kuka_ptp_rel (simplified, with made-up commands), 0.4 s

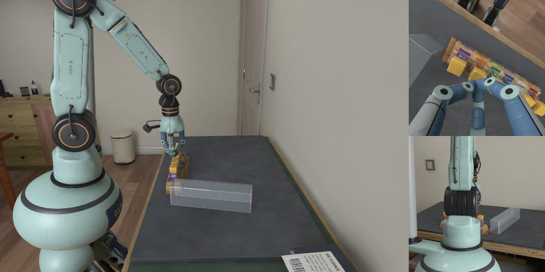R joints -19 -4 139 -4 37 -68, 264 95 135, 1 1 -100, -1 100 1, 0, tips 0 -5 146, 7 2 146, -3 4 147. Torso joints 274. Base. Camera 383 -762 529, -1 93 -36, 100 0 -2

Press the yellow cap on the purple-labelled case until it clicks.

PTP_REL {A1 6.49, A2 -0.92, A3 1.27, A4 1.52, A5 -0.58, A6 -7.64}
SET_thumb({thumb_x 0.0, thumb_y -17.1, thumb_z 10.5})
SET_index({index_x 20.2, index_y 11.6, index_z 16.6})
SET_middle({middle_x -20.3, middle_y 12.1, middle_z 17.6})
